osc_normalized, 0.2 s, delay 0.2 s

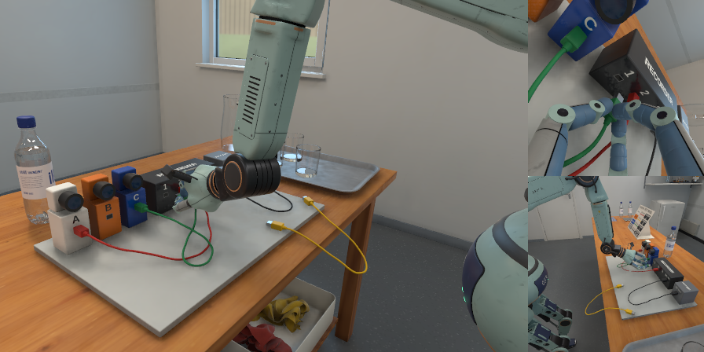R 624 57 76, 86 -21 -46, 1 -90 43, 5, tips 0 -13 146, 3 2 141, -11 11 146. Base. Camera 95 548 389, 52 -78 -34, -82 -56 5

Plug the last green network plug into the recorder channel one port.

[0.021, 0.001, -0.004, 0.004, -0.010, 0.070, 1.00, 0.000, 0.000, 0.000, 0.000, 0.000, 0.000, 0.000, 0.000, 0.000, 0.000, 0.000, 0.000]
